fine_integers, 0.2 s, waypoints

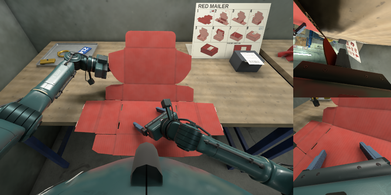R 422 -5 798, 67 52 -53, 62 -78 2, 106. L 632 108 874, 17 -93 -34, 99 17 1, 0. Base. Head 0 48. Camera 107 0 1265, 67 0 -74, 0 -100 0
42182,-495,79829,-23703,-8390,-13188,10637,63202,10839,87442,13112,15446,-9099,0,0,0,0,-6,8367

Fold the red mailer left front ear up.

42100,-615,78920,-23874,-8273,-12745,10638,63194,10726,87444,13124,15461,-9100,0,-12,-13,-1,3,8355
